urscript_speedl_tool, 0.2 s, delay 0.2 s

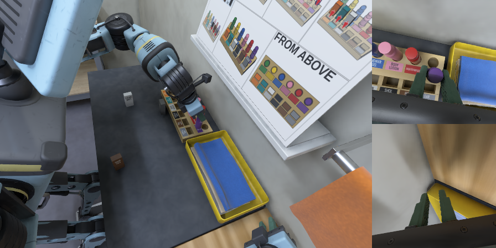R 281 574 128, 41 61 68, -66 71 -24, 20. L 102 527 489, 47 87 17, 34 0 -94, 26. Base. Camera 1440, 7 77 64, 100 -9 0

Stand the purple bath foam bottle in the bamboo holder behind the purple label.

speedl(in_tool([0.000, 0.000, 0.000, 0.00, 0.00, 0.00]), a=5) # right
rq_move(210) # right
speedl(in_tool([0.018, 0.000, 0.014, 0.00, 0.00, 0.00]), a=5) # left
rq_move(206) # left
set_base([0.000, 0.000, 0.00])
